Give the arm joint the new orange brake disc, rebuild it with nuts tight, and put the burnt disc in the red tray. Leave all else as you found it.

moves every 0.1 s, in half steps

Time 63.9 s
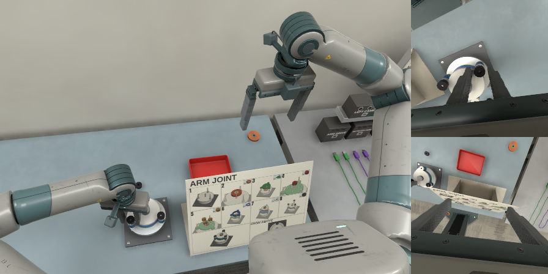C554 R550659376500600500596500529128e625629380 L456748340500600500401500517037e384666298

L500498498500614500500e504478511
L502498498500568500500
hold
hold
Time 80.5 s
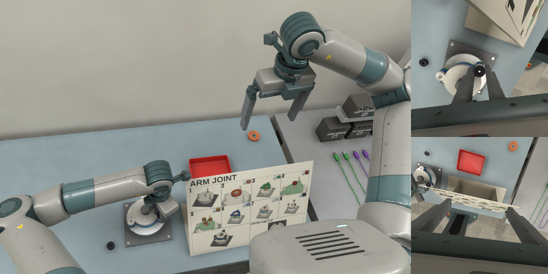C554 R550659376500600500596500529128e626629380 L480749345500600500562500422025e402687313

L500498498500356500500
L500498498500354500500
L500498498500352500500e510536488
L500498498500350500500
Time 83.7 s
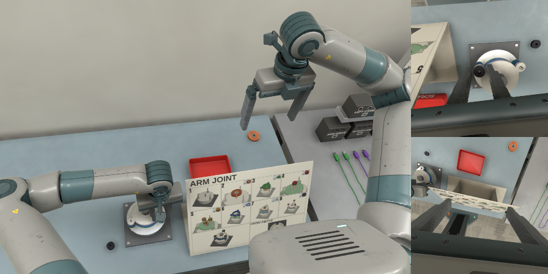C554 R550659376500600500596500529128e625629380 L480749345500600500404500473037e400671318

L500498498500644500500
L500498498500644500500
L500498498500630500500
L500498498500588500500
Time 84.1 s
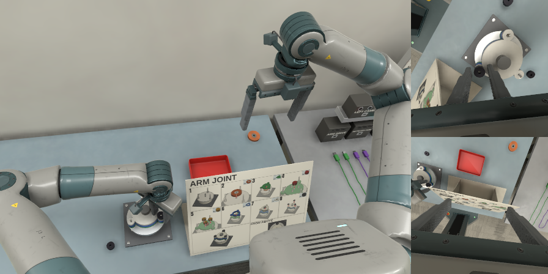C554 R550659376500600500596500529128e626629380 L480749345500600500422500562037e401666320

hold
hold
hold
hold
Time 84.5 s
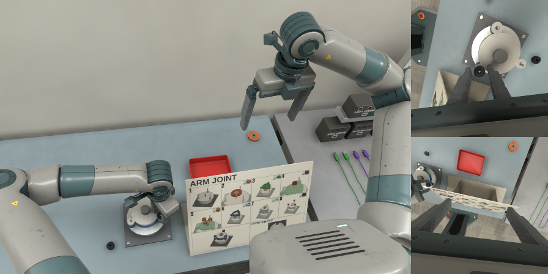C554 R550659376500600500596500529128e626629380 L480749345500600500435500576037e401665320

L500498498500452500463e502504500
L500498498500404500500
L500498498500370500500
L498498498500360500500
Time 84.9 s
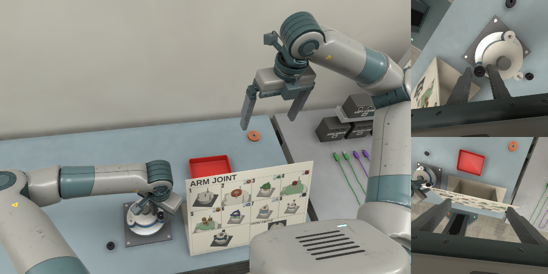C554 R550659376500600500596500529128e626629380 L480748345500600500409500541037e401667319

L498498498500358500500
L500500498500356500500
L500500498500356500500
L500500498500356500500e503530492
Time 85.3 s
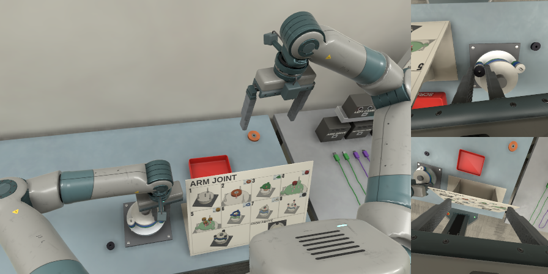C554 R550659376500600500596500529128e626629380 L480748345500600500409500459025e400673317

L500500498500356500500
L500500498500356500500
L500500498500356500500
L500500498500356500500
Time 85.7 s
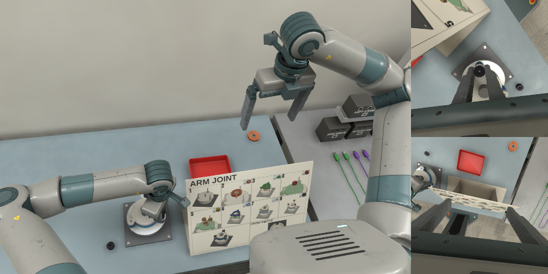C554 R550659376500600500596500529128e626629380 L480748345500600500461500408025e401679316

L500500498500356500500
L500498498500356500500e506534491
L500498498500356500500
L500498498500356500500
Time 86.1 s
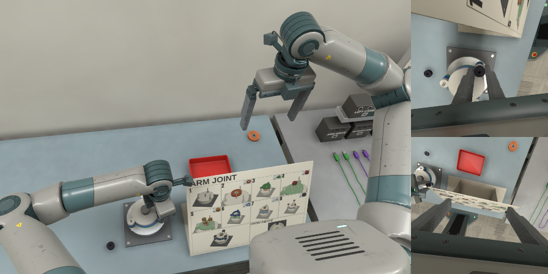C554 R550659376500600500596500529128e625629380 L480748345500600500553500415025e401685314

L500498498500354500500
L500498498500354500500
L500498498500354500500
L500498498500354500500e510536488
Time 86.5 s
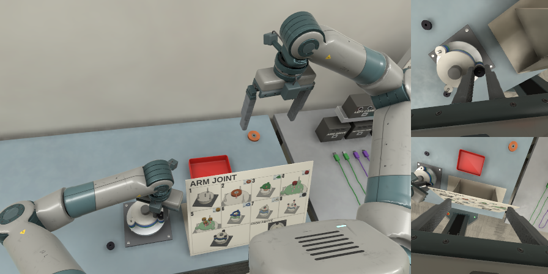C554 R550659376500600500596500529128e625629380 L480748345500600500597500475025e403692312

L500498498500352500500
L500498498500350500500
L500498498500348500500
L500498498500348500500
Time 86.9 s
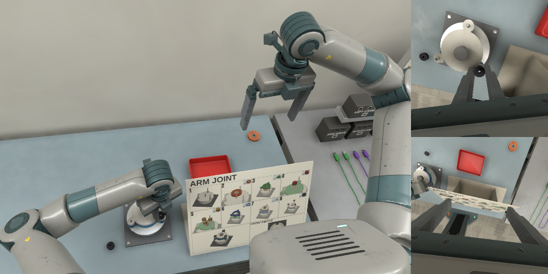C554 R550659376500600500596500529128e625629380 L480748345500600500574500567025e406699309

L500498498500360500500
L500498498500404500500
L500498498500462500515
L500498498500538500512
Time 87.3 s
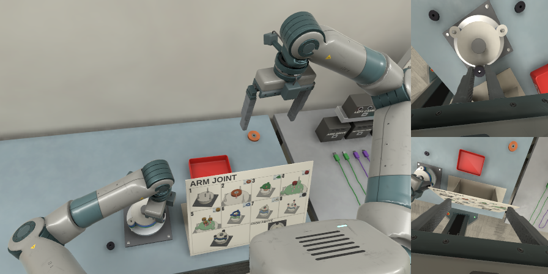C554 R550659376500600500596500529128e625629380 L480748345500600500521500598025e408705307

L500500498500598500500
L500500498500634500500e477450516
L498498498500648500500
L498498498500650500500
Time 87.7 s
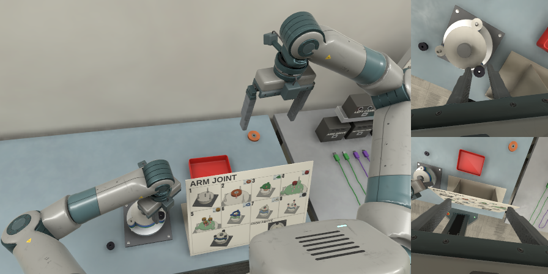C554 R550659376500600500596500529128e625629380 L480748345500600500577500564037e405698310

L501498496500650500500
L501498496500648498500
L500498498500648498500
L500498498500646500500
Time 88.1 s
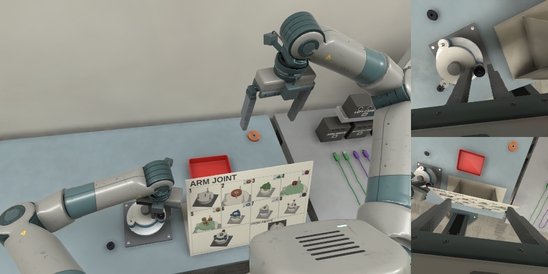C554 R550659376500600500596500529128e625629380 L480748345500600500600500492037e403691312

L500498498500644500500
L500498498500644500500
L498498498498644500500
L500498498498644500500e492460513
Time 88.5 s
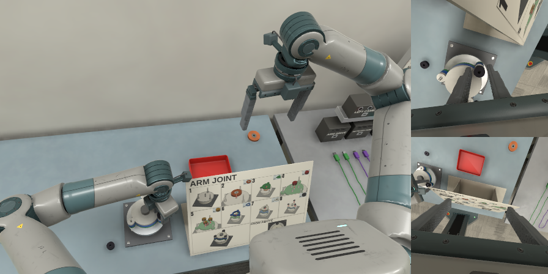C554 R550659376500600500596500529128e625629380 L480748345500600500550500413037e402685314

L500498498500644500500
L500498498500644498500
L500498498500644498500
L500498498500644500500
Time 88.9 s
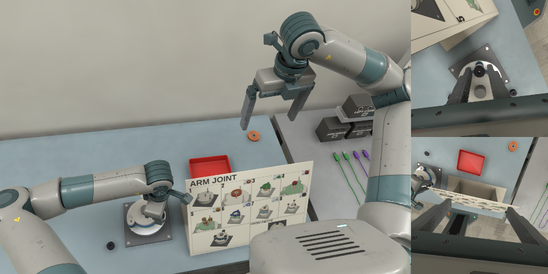C554 R550659376500600500596500529128e625629380 L480748345500600500478500403037e400679316

L500498498500644500500e500460514
L500498498500644500500
L500498498500644500500
L500498498500644500500
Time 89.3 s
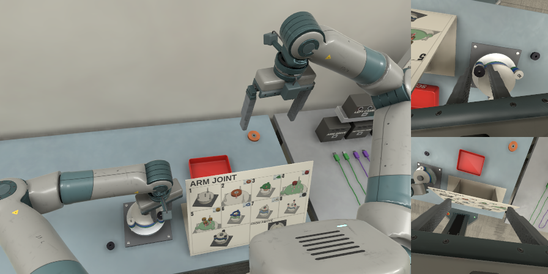C554 R550659376500600500596500529128e625629380 L480748345500600500407500463037e400672318

L501498496500644500500
L500496498500644500500
L500498498500644500500
L500498498500630500500e504470511
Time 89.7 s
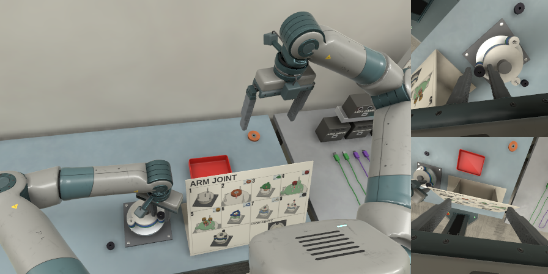C554 R550659376500600500596500529128e625629380 L480748345500600500411500546037e400667319

L498498498500586500500
L500498498500542500500
hold
hold
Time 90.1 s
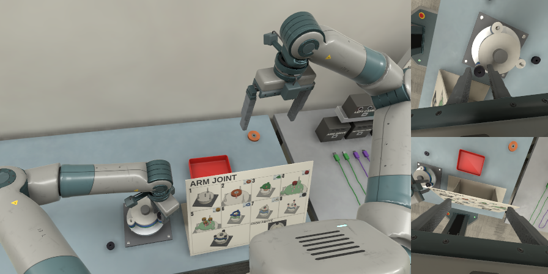C554 R550659376500600500596500529128e625629380 L480748345500600500434500575037e401664320

hold
L498498498500452500463
L498498498500406500500
L498498498500370500500
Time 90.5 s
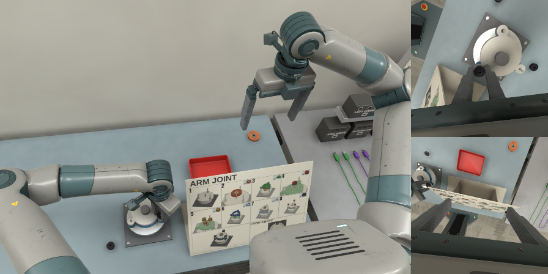C554 R550659376500600500596500529128e625629380 L480748345500600500419500559025e400666320

L500498498500360500500e499528492
L500498498500356500500
L500498498500356500500
L500498498500356500500
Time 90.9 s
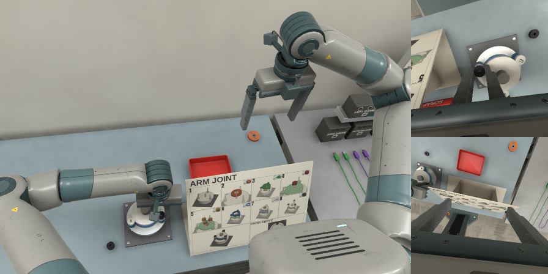C554 R550659376500600500596500529128e626629380 L480748345500600500402500479025e400671318

L500498498500356500500
L501498496500356500500
L500498498500356500500e503530492
L500498498500356500500
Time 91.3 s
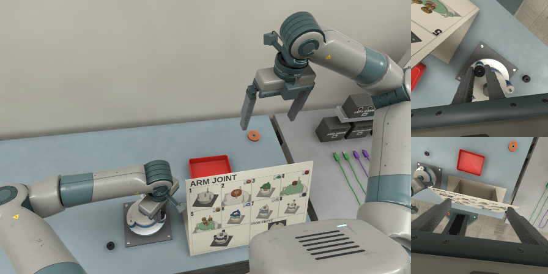C554 R550659376500600500596500529128e626629380 L480748345500600500451500413025e400677316

L500498498500356500500
L500498498500356500500
L500498498500356500500
L500498498500354500500
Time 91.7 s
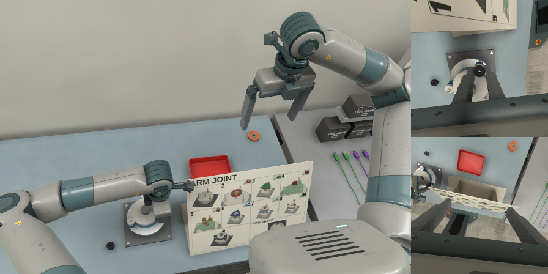C554 R550659376500600500596500529128e625629380 L480748345500600500534500406025e401683314

L500498498500354500500e506530491
L500498498500356500500
L500498498500356500500
L500498498500356500500
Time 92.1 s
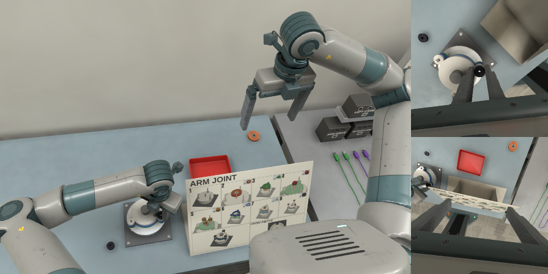C554 R550659376500600500596500529128e625629380 L480748345500600500593500464025e402689313

L500498498500352500500
L500498498500350500500
L500498498500350500500
L500498498500350500500
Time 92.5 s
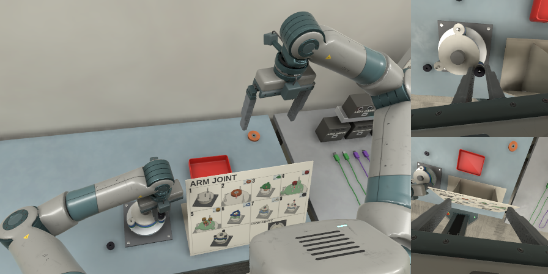C554 R550659376500600500596500529128e626629380 L480748345500600500592500540025e405697310

L500498498500350500500
L500498498500360500500e517538487
L500498498500402500500
L498498498500462500515
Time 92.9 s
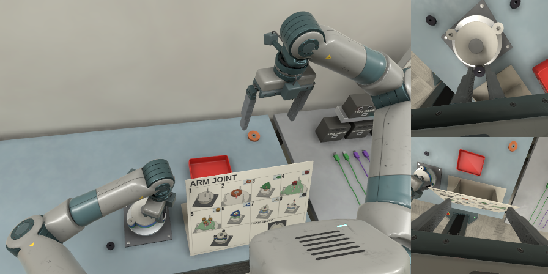C554 R550659376500600500596500529128e626629380 L480748345500600500525500597025e408704308

L498498498500538500512
L500498498500598500500
L500498498500634500500
L500498498500648498500
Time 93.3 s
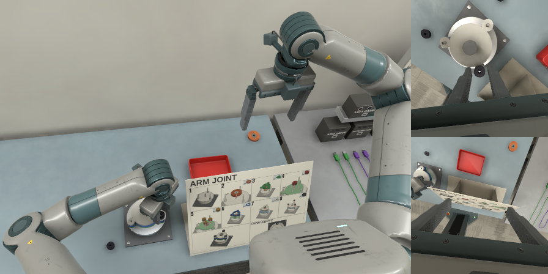C554 R550659376500600500596500529128e626629380 L480748345500600500561501580037e406700309

L501498496500650498500
L501498496500650498500
L500498498500648498500
L500498498500646500500e487454516
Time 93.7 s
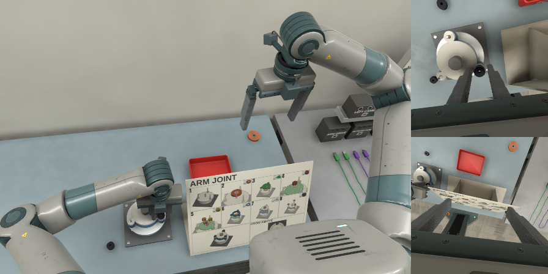C554 R550659376500600500596500529128e626629380 L480748345500600500599500514037e403693311

L500498498500646500500
L500498498500644500500
L500498498500644498500
L498498498500644498500
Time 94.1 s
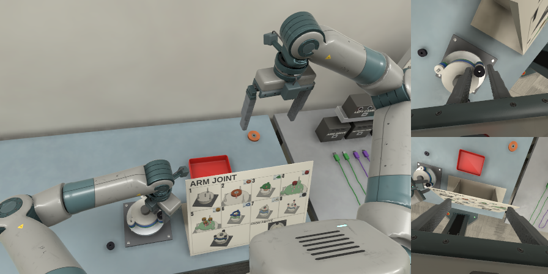C554 R550659376500600500596500529128e625629380 L480748345500600500567500426037e402685314

L500498498500644498500
L500498498500644500500
L500498498500644500500e498460514
L500498498500644500500
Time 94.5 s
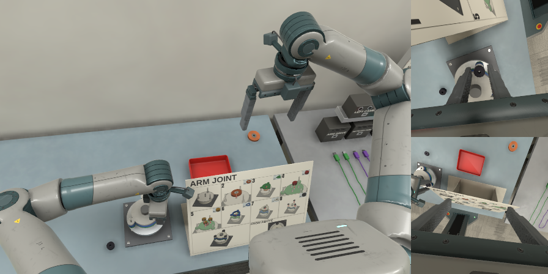C554 R550659376500600500596500529128e625629380 L480748345500600500488500401037e401680315

L500498498500644500500
L500498498500644500500
L500498498500644500500
L500498498500644500500
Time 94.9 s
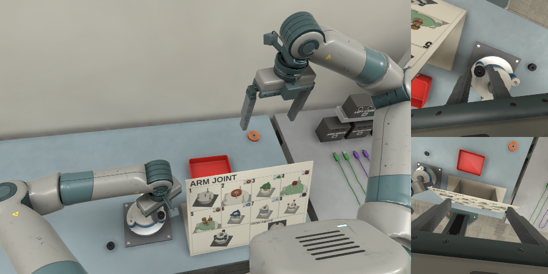C554 R550659376500600500596500529128e626629380 L480748345500600500417500444037e400674317

L500498498500644500500
L500498498500644500500e502464513
L500498498500644500500
L498498498500644500500
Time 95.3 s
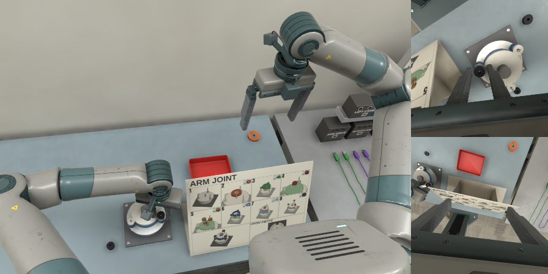C554 R550659376500600500596500529128e625629380 L480748345500600500403500526037e400668319

L499498496500630500500
L500498498500588500500
hold
L500498498
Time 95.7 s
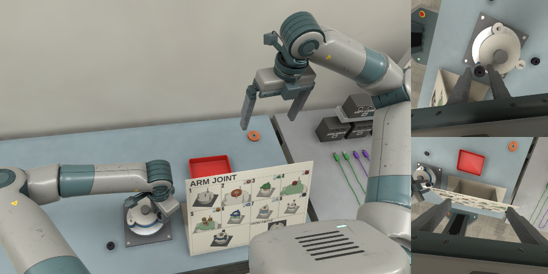C554 R550659376500600500596500529128e625629380 L480748345500600500434500575037e401664320

hold
hold
L500498498500452500463
L500498498500406500500
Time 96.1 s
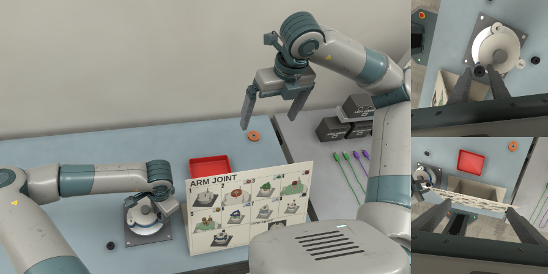C554 R550659376500600500596500529128e625629380 L480748345500600500430500572032e401665320

L500498498500372500500e501524494
L500498498500362500500
L500498498500358500500
L500498498500356500500
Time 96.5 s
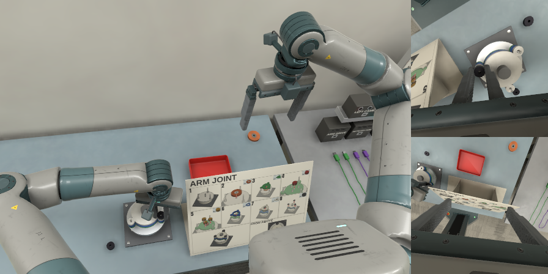C554 R550659376500600500596500529128e625629380 L480748345500600500400500502024e400669319

L500498498500356500500
L500498498500358500500
L500498498500358500500
L500498498500358500500e500528490
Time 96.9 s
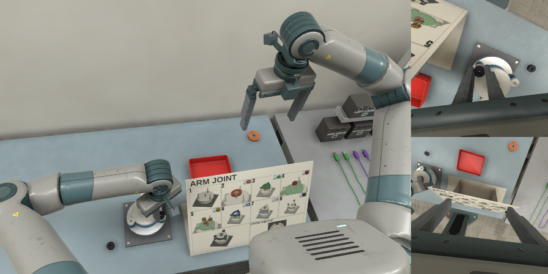C554 R550659376500600500596500529128e625629380 L480748345500600500425500434023e400675317

L500498498500358500500
L498498498500358500500
L498498498500358500500
L498498498500358500500
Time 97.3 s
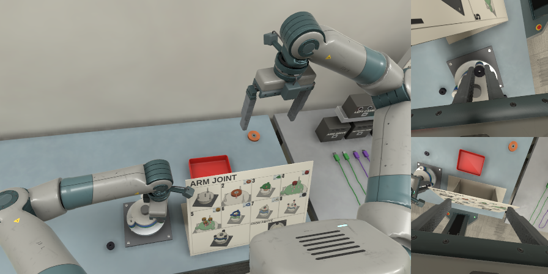C554 R550659376500600500596500529128e626629380 L480748345500600500511500401023e401681315

L498498498500358502500
L500498498500356502500
L500498498500356500500e508532491
L500498498500358500500
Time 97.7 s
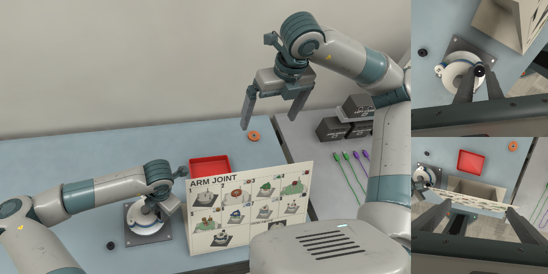C554 R550659376500600500596500529128e626629380 L480748345500600500575500434023e402687313

L500498498500358500500
L498498498500358500500
L498498498500358500500
L500496498500358500500
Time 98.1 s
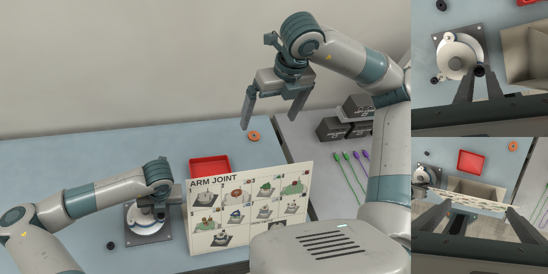C554 R550659376500600500596500529128e626629380 L480748345500600500597500522023e404694311

L500496498500358500500
L500494498500358500500e516536491
L500494498500358500500
L501496496500364500500
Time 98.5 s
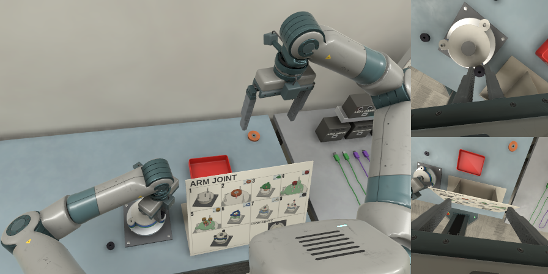C554 R550659376500600500596500529128e626629380 L480747345500600500548500588023e406700309

L501498496500404500500
L500498498500450502500
L500498498
L500498498500496500500
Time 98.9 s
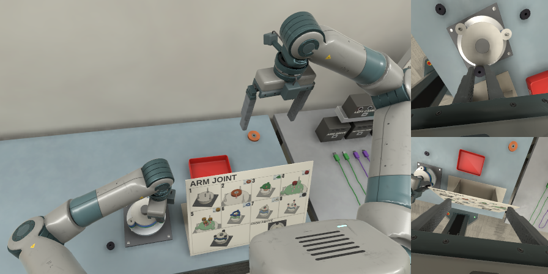C554 R550659376500600500596500529128e625629380 L480747345500600500508500600023e408704308

hold
hold
L500482498500500500500e492474513
L500466498e484450524
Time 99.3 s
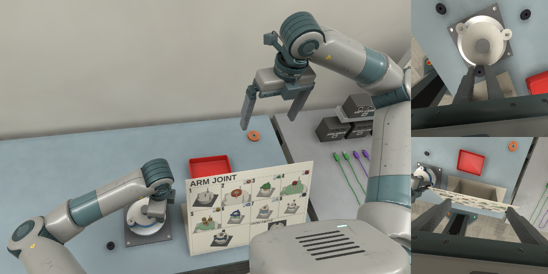C554 R550659376500600500596500529128e625629380 L480747345500600500507500600023e408704308

L500444498500498500500e477418537
L498432498e473402538
L491426503e474396534
L484432509500498500500e472400523
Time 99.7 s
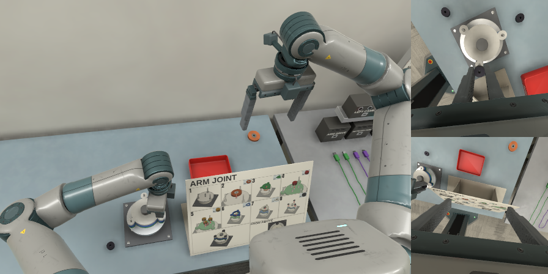C554 R550659376500600500596500529128e625629380 L480736345500600500506500600023e404689314

L465462524500496500500e467422502
L444494541e465454482
L421528559498496500500e462486463
L404548572500496498500e465502455
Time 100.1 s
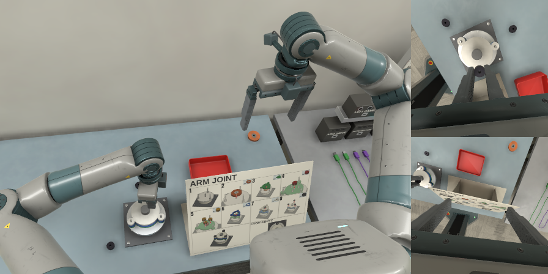C554 R550659376500600500596500529128e625629380 L472733352500600499504501600023e398679312

L393560579502494500500
L390564582
L390568582504496501500
L395574579502496500500
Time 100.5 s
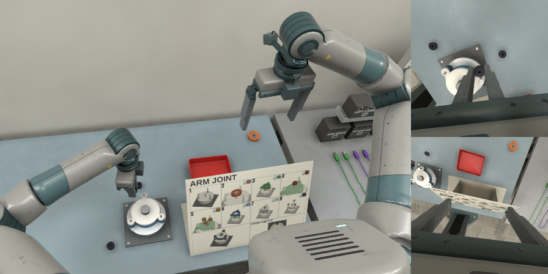C554 R550659376500600500596500529128e626629380 L453744365501600499502501600023e393680306

L407590569502496500500
L425606556502494502500
L449610538
L472600521504496503500
